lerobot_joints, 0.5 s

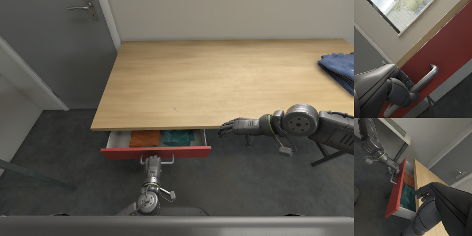R joints 61 82 -82 131 94 -38 -31, 363 -200 888, 4 9 -100, 34 94 9, 81, tips 12 -11 103, 18 89 104, 3 90 105, -11 90 102, -24 88 86. L joints -18 24 -49 111 -71 -54 87, 347 82 712, 56 2 -83, -83 -2 -56, 0, tips 12 -33 103, 15 -40 102, 4 -37 102, -10 -40 100, -23 -46 91. Torso joints 699. Base. Head 0 54. Camera 121 -1 1359, 58 0 -81, 0 -100 0
{"right_j1.pos": 61.3, "right_j2.pos": 81.7, "right_j3.pos": -82.2, "right_j4.pos": 130.8, "right_j5.pos": 93.8, "right_j6.pos": -38.4, "right_j7.pos": -31.1, "right_grip.pos": 100, "right_thumb_x.pos": 12.3, "right_thumb_y.pos": -11.0, "right_thumb_z.pos": 102.8, "right_index_x.pos": 17.6, "right_index_y.pos": 89.4, "right_index_z.pos": 104.1, "right_middle_x.pos": 3.2, "right_middle_y.pos": 89.6, "right_middle_z.pos": 105.0, "right_ring_x.pos": -10.8, "right_ring_y.pos": 89.6, "right_ring_z.pos": 101.8, "right_little_x.pos": -23.6, "right_little_y.pos": 87.8, "right_little_z.pos": 85.8, "left_j1.pos": -18.0, "left_j2.pos": 24.3, "left_j3.pos": -49.1, "left_j4.pos": 110.8, "left_j5.pos": -71.4, "left_j6.pos": -53.8, "left_j7.pos": 86.8, "left_grip.pos": 0, "left_thumb_x.pos": 12.2, "left_thumb_y.pos": -33.1, "left_thumb_z.pos": 103.5, "left_index_x.pos": 15.1, "left_index_y.pos": -39.7, "left_index_z.pos": 102.2, "left_middle_x.pos": 4.0, "left_middle_y.pos": -37.3, "left_middle_z.pos": 101.6, "left_ring_x.pos": -9.7, "left_ring_y.pos": -40.1, "left_ring_z.pos": 100.5, "left_little_x.pos": -23.4, "left_little_y.pos": -45.7, "left_little_z.pos": 91.0, "t1.pos": 699.2, "forward.pos": 0.0, "left.pos": 0.0, "turn_left.pos": 0.0, "pan.pos": 0.1, "tilt.pos": 54.4}

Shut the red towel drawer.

{"right_j1.pos": 61.3, "right_j2.pos": 81.5, "right_j3.pos": -82.2, "right_j4.pos": 130.5, "right_j5.pos": 93.9, "right_j6.pos": -38.5, "right_j7.pos": -31.2, "right_grip.pos": 100, "right_thumb_x.pos": 12.3, "right_thumb_y.pos": -11.0, "right_thumb_z.pos": 102.8, "right_index_x.pos": 17.6, "right_index_y.pos": 88.8, "right_index_z.pos": 104.6, "right_middle_x.pos": 3.3, "right_middle_y.pos": 89.3, "right_middle_z.pos": 104.8, "right_ring_x.pos": -10.8, "right_ring_y.pos": 89.8, "right_ring_z.pos": 101.8, "right_little_x.pos": -23.5, "right_little_y.pos": 87.4, "right_little_z.pos": 85.9, "left_j1.pos": -10.2, "left_j2.pos": 21.6, "left_j3.pos": -45.9, "left_j4.pos": 106.1, "left_j5.pos": -63.2, "left_j6.pos": -50.3, "left_j7.pos": 82.0, "left_grip.pos": 0, "left_thumb_x.pos": 17.5, "left_thumb_y.pos": -65.3, "left_thumb_z.pos": 84.5, "left_index_x.pos": 16.5, "left_index_y.pos": -29.6, "left_index_z.pos": 96.8, "left_middle_x.pos": 4.6, "left_middle_y.pos": -34.0, "left_middle_z.pos": 100.4, "left_ring_x.pos": -9.7, "left_ring_y.pos": -38.6, "left_ring_z.pos": 100.5, "left_little_x.pos": -23.2, "left_little_y.pos": -45.1, "left_little_z.pos": 90.9, "t1.pos": 699.4, "forward.pos": -0.2, "left.pos": 0.0, "turn_left.pos": 0.0, "pan.pos": 0.0, "tilt.pos": 54.4}
